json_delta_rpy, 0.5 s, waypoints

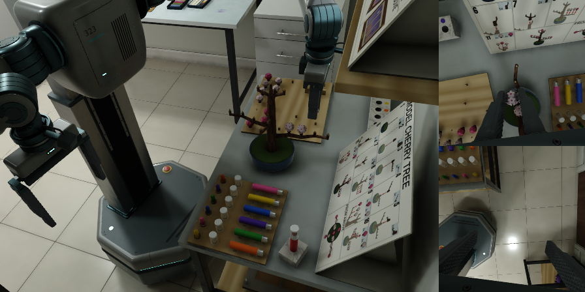R 383 -400 287, 0 0 -100, 0 -100 0, 128. L 680 159 213, -1 0 -100, 22 -98 -1, 25. Camera 950 -577 868, -46 54 -71, 82 55 -11

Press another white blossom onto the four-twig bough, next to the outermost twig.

{"right": {"position": {"x": -0.2, "y": 0.5, "z": 0.3}, "rotation": {"roll": 0.0, "pitch": -0.1, "yaw": 0.0}}, "left": {"position": {"x": 10.4, "y": -8.5, "z": -2.9}, "rotation": {"roll": -0.1, "pitch": -0.5, "yaw": 0.0}, "grip": 0.00}}
